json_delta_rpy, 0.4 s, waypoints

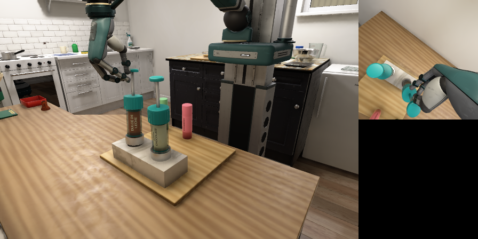R 680 46 267, -61 6 -79, 79 -8 -61, 4, tips 11 37 119, 28 54 127, 4 57 125. Base. Camera 976 530 365, -66 -65 -38, -70 72 -2

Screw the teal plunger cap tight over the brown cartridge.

{"arm": {"position": {"x": -1.5, "y": -4.2, "z": -4.8}, "rotation": {"roll": 0.0, "pitch": -0.6, "yaw": -46.6}, "grip": 0.00, "thumb": {"thumb_x": 5.3, "thumb_y": 22.7, "thumb_z": -10.0}, "index": {"index_x": -7.8, "index_y": -17.5, "index_z": -7.0}, "middle": {"middle_x": 0.1, "middle_y": -13.0, "middle_z": -7.7}}, "base": {"forward": 0.1, "left": 0.0, "turn_left": 0.0}}
